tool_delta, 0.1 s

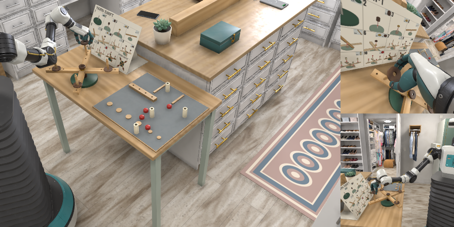R -487 1116 1795, 0 100 6, 100 -1 7, 44, tips 15 15 124, 24 76 126, 7 74 126, -10 42 56, -22 42 51. Base. Camera 2088, 1 69 73, 100 -2 0

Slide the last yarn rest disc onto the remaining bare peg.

R501498515500500501485t501519497i499490499m500490498r500500500l501499501 B500500500
